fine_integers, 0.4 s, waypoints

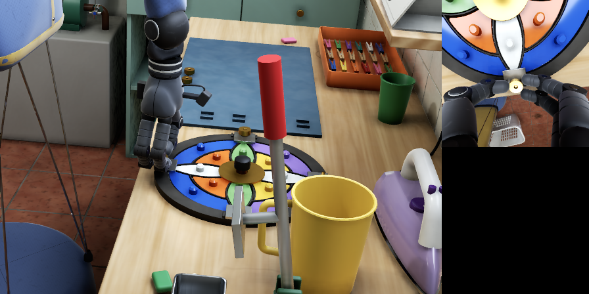R 579 -414 864, 0 0 -100, -8 -100 0, 20, tips 0 -22 158, 15 20 160, -15 21 160. Base. Camera 869 -1579 1522, -14 88 -46, 98 19 7
57853,-41367,86379,-31350,1212,75,2008,0,-2209,15838,1517,2037,15997,-1517,2061,15984,0,0,0

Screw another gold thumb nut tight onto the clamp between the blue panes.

57768,-41396,86466,-29446,-10894,101,0,0,-817,15131,1517,985,15441,-1517,1010,15428,0,-1,-2
